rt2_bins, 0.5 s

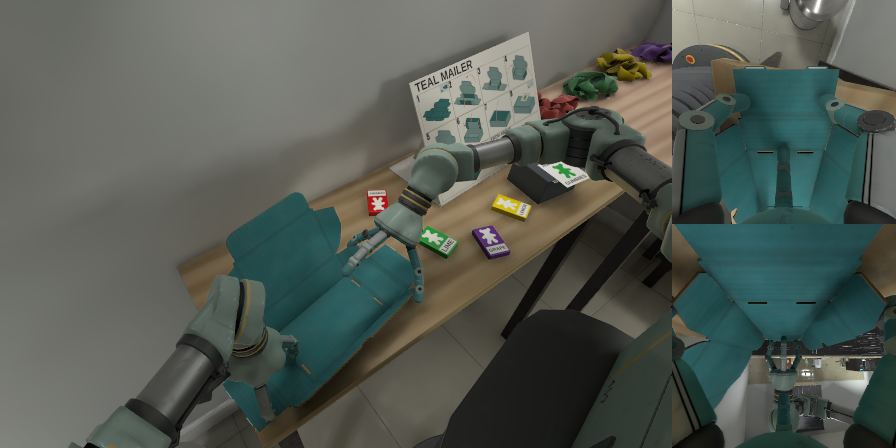R 470 -78 62, 1 75 -67, -86 34 37, 142, tips 0 -108 128, 90 52 133, -81 46 140. L 474 181 18, 0 0 -100, 87 49 0, 86, tips 0 51 147, 45 -25 147, -43 -25 147. Base. Camera 200 252 675, 49 -46 -74, -71 -70 -4

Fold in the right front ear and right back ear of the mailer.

0 128 124 129 119 128 128 0 128 128 128 128 128 128 141 121 131 128 128 128 128 128 128 100 128 128 128 127 128 127 127 128 127 128 128 128
